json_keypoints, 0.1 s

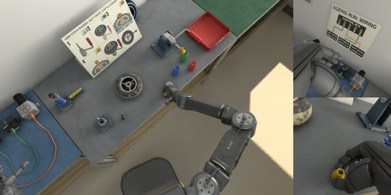R 536 -312 15, 8 30 -95, 96 -27 0, 16, tips 13 26 105, 20 53 105, 5 56 105, -8 33 54, -18 33 49. L 414 369 418, 79 -29 -54, -32 -95 5, 81, tips 13 10 103, 18 -89 104, 3 -89 105, -11 -90 102, -24 -88 86. Base. Camera 247 -73 1125, 27 -11 -96, -41 -91 -1
{"right": {"points": [525.6, -347.7, 129.1, 518.4, -306.9, 15.0, 553.0, -316.8, 15.0], "thumb": [12.6, 25.9, 104.5], "index": [19.9, 53.3, 105.3], "middle": [5.3, 55.7, 105.2], "ring": [-8.3, 33.5, 54.3], "little": [-17.6, 32.8, 48.7]}, "left": {"points": [319.7, 403.4, 483.3, 398.4, 321.1, 420.4, 430.1, 416.4, 415.6], "thumb": [12.6, 10.3, 103.3], "index": [17.8, -89.0, 104.3], "middle": [3.3, -89.5, 105.3], "ring": [-10.6, -90.1, 102.1], "little": [-23.7, -87.9, 85.8]}, "base": [0.0, 0.0, 0.000]}

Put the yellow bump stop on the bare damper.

{"right": {"points": [526.6, -347.7, 135.9, 526.5, -308.9, 21.8, 546.8, -314.7, 21.8], "thumb": [13.4, 33.1, 102.6], "index": [19.8, 51.2, 105.3], "middle": [5.3, 53.1, 104.4], "ring": [-8.4, 33.5, 52.7], "little": [-17.6, 32.8, 46.8]}, "left": {"points": [320.0, 403.4, 483.1, 398.7, 321.0, 420.3, 430.4, 416.4, 415.5]}}
